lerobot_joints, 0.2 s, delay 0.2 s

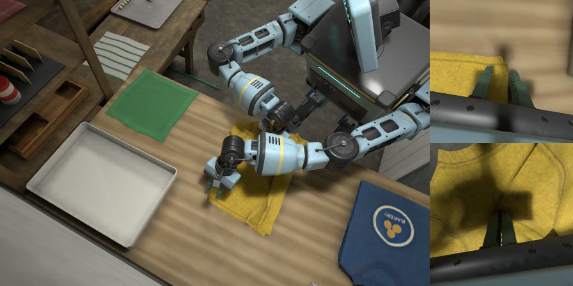R joints 112 23 -89 116 81 -91 92, 406 -46 17, 0 1 -100, -1 100 1, 4. L joints 119 -11 -94 38 70 -75 -117, 697 -41 40, 39 7 -92, 18 -98 0, 33. Torso joints 340. Base. Camera 931 161 991, -34 -32 -89, -74 67 4
{"right_j1.pos": 112.1, "right_j2.pos": 23.2, "right_j3.pos": -88.6, "right_j4.pos": 115.9, "right_j5.pos": 80.8, "right_j6.pos": -91.1, "right_j7.pos": 91.8, "right_grip.pos": 4, "left_j1.pos": 118.8, "left_j2.pos": -11.3, "left_j3.pos": -94.2, "left_j4.pos": 38.2, "left_j5.pos": 70.4, "left_j6.pos": -74.6, "left_j7.pos": -116.5, "left_grip.pos": 30, "t1.pos": 340.4, "forward.pos": 0.0, "left.pos": 0.0, "turn_left.pos": 0.0}

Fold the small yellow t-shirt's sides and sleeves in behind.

{"right_j1.pos": 111.9, "right_j2.pos": 23.3, "right_j3.pos": -88.8, "right_j4.pos": 115.8, "right_j5.pos": 80.8, "right_j6.pos": -91.0, "right_j7.pos": 91.6, "right_grip.pos": 6, "left_j1.pos": 118.6, "left_j2.pos": -11.9, "left_j3.pos": -94.4, "left_j4.pos": 37.6, "left_j5.pos": 69.8, "left_j6.pos": -73.9, "left_j7.pos": -116.7, "left_grip.pos": 30, "t1.pos": 340.2, "forward.pos": 0.0, "left.pos": 0.0, "turn_left.pos": 0.0}
